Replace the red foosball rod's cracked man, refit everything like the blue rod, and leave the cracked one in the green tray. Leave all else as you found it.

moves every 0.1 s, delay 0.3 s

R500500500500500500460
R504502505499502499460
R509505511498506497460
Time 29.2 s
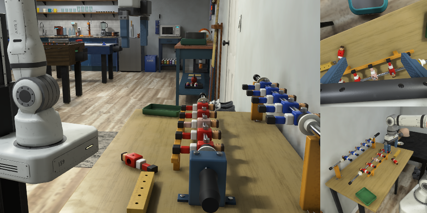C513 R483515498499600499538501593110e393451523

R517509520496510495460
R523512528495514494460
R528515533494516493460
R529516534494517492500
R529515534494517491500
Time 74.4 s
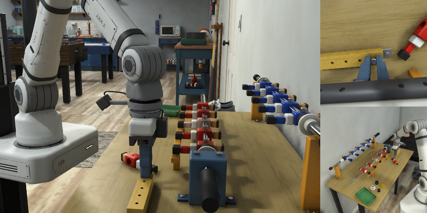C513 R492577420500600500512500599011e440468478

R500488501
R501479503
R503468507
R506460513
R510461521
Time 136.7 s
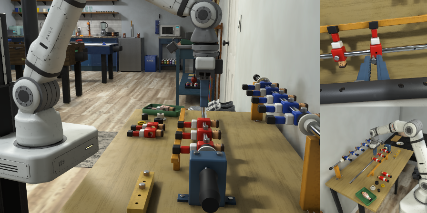C513 R530554475500600500513500599011e448463504

hold
R500500500
R500501500
R500502500
R500503499
R500503499
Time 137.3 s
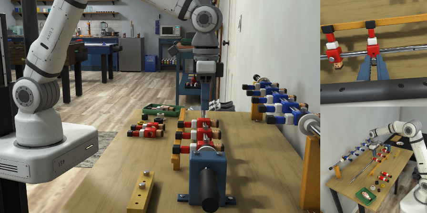C513 R530555475501600500513500599011e448463504

R500504500
R499504500
R499505500
R500505500
R500505500
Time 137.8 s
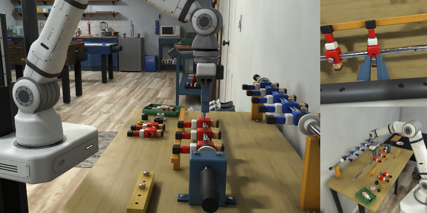C513 R530557475501600500513500599011e448463504

R500505500
R500505500
R500506501500500501500
hold
hold
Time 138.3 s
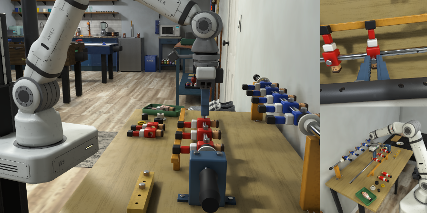C513 R530559475501600500513500599011e449464504

hold
R499505500
R499509500
R499511500
R499512500
R500512500
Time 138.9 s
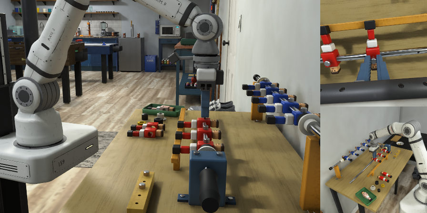C513 R530560475501600500513500599011e450464504

hold
R499508500
hold
hold
R499503500
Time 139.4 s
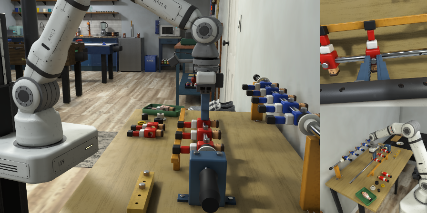C513 R530562475500600500513500599011e450464503

R499499500
R499498500
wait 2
R499498500500500500523
R499499500
hold
R500500500
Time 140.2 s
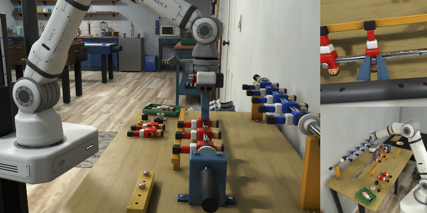C513 R530562475500600500513500599011e450464504

hold
R500500500
R500498500
R500496500
R498490502
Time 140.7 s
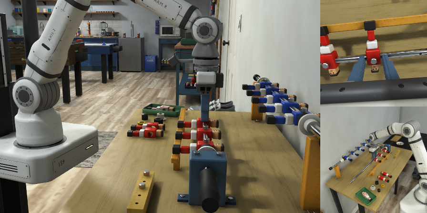C513 R530561475500600500513500599034e450464504

R495483504
R489482509
R483486514
R472493523
R463497529
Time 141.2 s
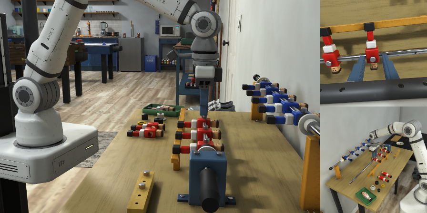C513 R527555478500600500513500599034e446462505

R457501534
R457505534
R462512531
R469520525
R478530518
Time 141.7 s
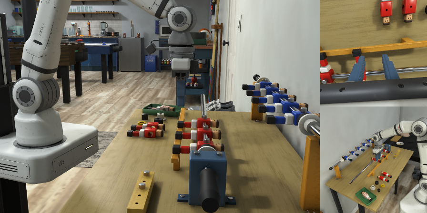C513 R509556493500600500513500599034e430455513

R485537512
R492535507
R496527503
R499514501
hold
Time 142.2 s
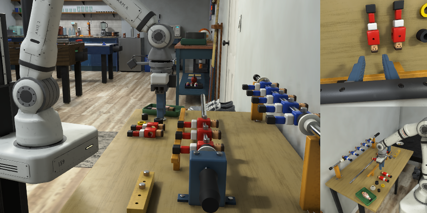C513 R500569501500600500513500599034e428454515

hold
hold
R500508499
R500517499
R500523500
R501521500
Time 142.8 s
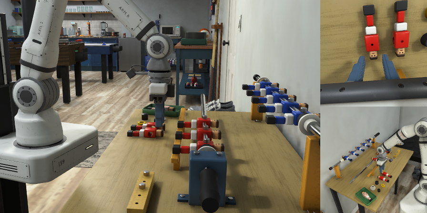C513 R500574501500600500512500599034e430455515

R500513500
hold
hold
hold
hold
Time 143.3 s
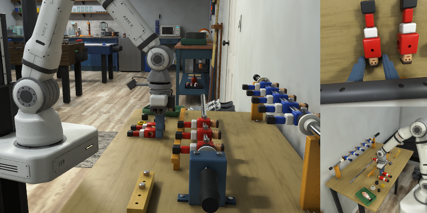C513 R500582501500600500512500599034e436457513

R500500500500500500466
hold
hold
hold
hold
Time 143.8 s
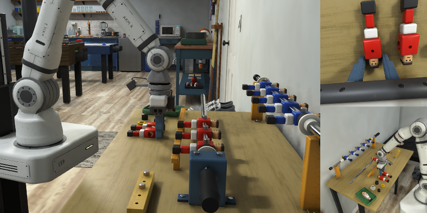C513 R500582501500600500512500599027e436457513

hold
R500494500
R500484500
R501473504
R503467509
R507468518
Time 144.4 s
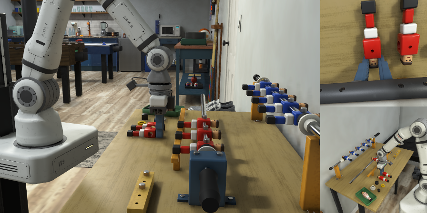C513 R500579501500600500512500599017e434456514

R510476526500499501500
R514485537
R519493547501500501500
R521497554501501501500
R522499557501500501500
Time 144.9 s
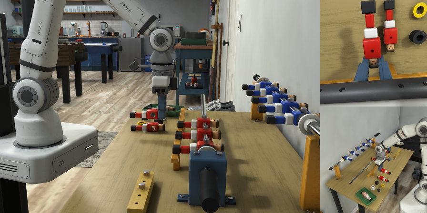C513 R504566511500600499512501599017e428454518

R522499558501500501500
R522499558501500501500
R523499557
R523499557501500501500
R522499557
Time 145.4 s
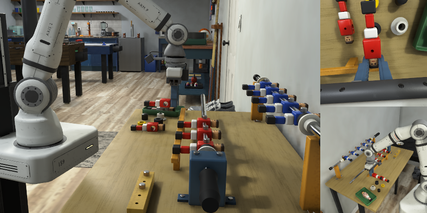C513 R516565538498600500512500599017e439458526

R522499557501500501500
R523499553
R525500547500500501500
R527501537
R529503526
